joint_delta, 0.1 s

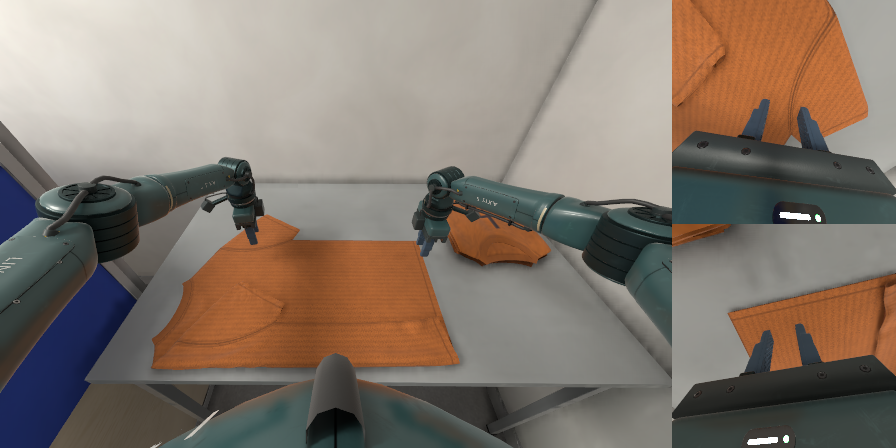R joints 77 31 -92 61 -95 76 -59, 578 -241 86, 0 1 -100, -100 0 0, 32. L joints 82 18 -107 36 -79 72 -62, 626 239 86, 1 0 -100, 98 17 1, 40. Torso joints 436. Base. Head 0 42. Camera 111 0 591, 74 0 -67, 0 -100 0

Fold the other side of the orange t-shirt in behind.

R500502500503499500502500 L501503500505499499503500 B503500500
